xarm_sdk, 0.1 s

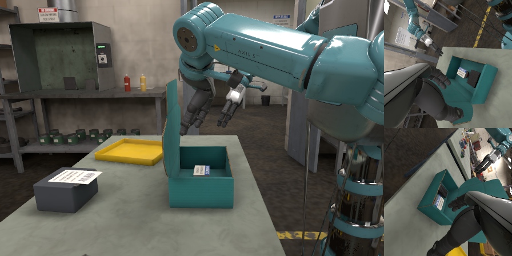R 390 -185 162, 36 -9 -93, 25 97 0, 96, tips 15 -12 123, 21 105 124, 4 106 125. L 484 186 233, 36 -9 -93, 26 97 0, 60, tips 15 -10 125, 21 -84 125, 4 -85 125. Base. Camera 428 747 370, 9 -97 -25, -100 -9 -2
right.set_servo_cartesian([389.7, -185.0, 162.4, 179.9, 21.8, 165.4])
right.set_gripper_position(850)
right.move_thumb(14.7, -11.9, 123.0)
right.move_index(20.7, 105.1, 124.2)
right.move_middle(4.1, 106.3, 125.3)
left.set_servo_cartesian([483.8, 185.5, 233.5, 179.9, 22.1, 165.0])
left.set_gripper_position(529)
left.move_thumb(15.1, -9.6, 124.5)
left.move_index(21.1, -84.0, 125.3)
left.move_middle(4.1, -84.6, 125.3)
base.move(0.0, 0.0, 0.0)

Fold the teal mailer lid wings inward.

right.set_servo_cartesian([408.2, -182.6, 178.1, 179.8, 21.9, 171.6])
right.set_gripper_position(708)
right.move_thumb(14.7, 2.2, 124.2)
right.move_index(20.7, 91.0, 125.3)
right.move_middle(4.1, 96.2, 125.3)
left.set_servo_cartesian([483.9, 185.6, 233.5, 179.9, 22.1, 165.0])
left.set_gripper_position(530)
left.move_thumb(15.3, -9.3, 124.7)
left.move_index(21.1, -84.4, 125.7)
base.move(0.1, -0.1, 0.0)
